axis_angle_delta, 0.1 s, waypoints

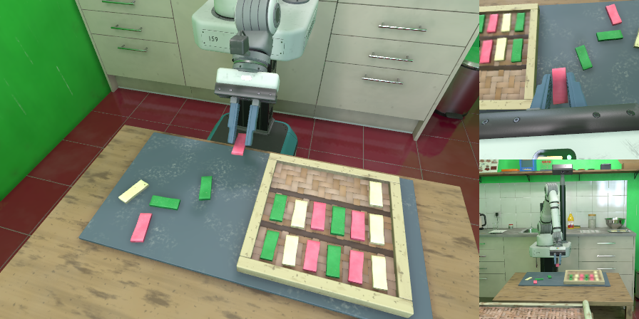R 574 175 867, 68 7 -73, 10 -99 1, 21. Camera 955 308 1242, -64 -23 -73, -31 95 -2

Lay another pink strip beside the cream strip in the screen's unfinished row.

position: -0.1 4.9 -0.3; rotation: 0.42 0.00 0.91 1.9; gripper: 1.8
